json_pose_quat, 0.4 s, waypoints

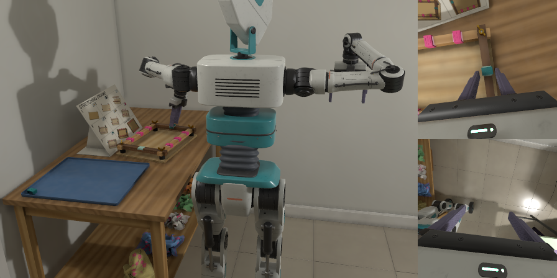R 310 -429 1077, 0 0 -100, 0 -100 0, 128. L 542 459 836, 6 27 -96, 98 -18 1, 46. Base. Camera -1553 -242 1623, 90 22 -38, 22 -97 -3
{"right": {"position": [0.310, -0.429, 1.077], "rotation": [0.000, 1.000, 0.000, 0.000], "gripper": 0.128}, "left": {"position": [0.542, 0.459, 0.836], "rotation": [0.084, -0.760, -0.635, -0.110], "gripper": 0.046}, "base": [0.000, 0.000, 0.000]}

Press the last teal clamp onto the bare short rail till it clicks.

{"left": {"position": [0.479, 0.478, 0.867], "rotation": [0.088, -0.764, -0.629, -0.114]}}
